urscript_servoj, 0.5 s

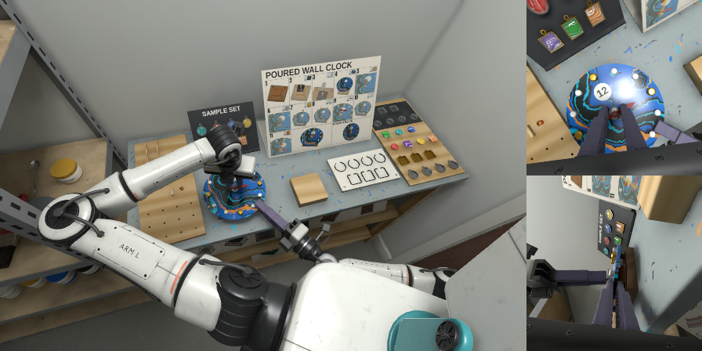R joints 48 0 -103 92 -55 -35 14, 336 309 42, 39 92 0, 0 0 -100, 6. L joints 44 92 -41 127 -95 85 -130, 360 402 74, 17 4 -99, 23 -97 0, 24. Torso joints 346. Base. Camera 23 207 744, 51 16 -85, 36 -93 4
servoj([0.8353, -0.0036, -1.8041, 1.6109, -0.9637, -0.6068, 0.2526]) # right
rq_move(243) # right
servoj([0.7743, 1.6069, -0.7210, 2.2219, -1.6500, 1.4864, -2.2737]) # left
rq_move(207) # left
set_torso([0.346])
set_base([0.000, 0.000, 0.0000])

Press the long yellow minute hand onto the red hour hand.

servoj([0.8346, -0.0040, -1.8044, 1.6094, -0.9665, -0.6061, 0.2533]) # right
rq_move(255) # right
servoj([0.8257, 1.6712, -0.6633, 2.1521, -1.5371, 1.5604, -2.2198]) # left
set_base([0.000, 0.000, 0.0001])
